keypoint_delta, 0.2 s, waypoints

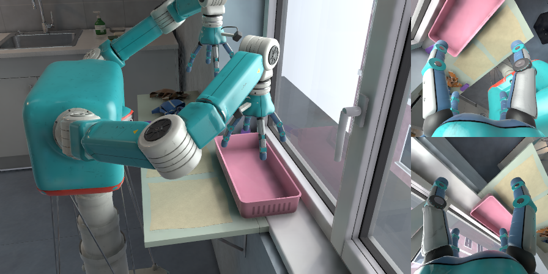R 113 432 797, 0 100 0, -17 0 99, 126, tips 0 -73 123, 72 0 123, 0 72 123, -72 0 123. L 18 352 1124, 0 100 0, 17 0 -99, 126, tips 0 73 123, 73 0 123, 0 -73 123, -73 0 123. Base. Camera 768, 0 47 88, 100 1 0

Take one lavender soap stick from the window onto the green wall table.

R499499500500501500500501500 L499500500 B500500500
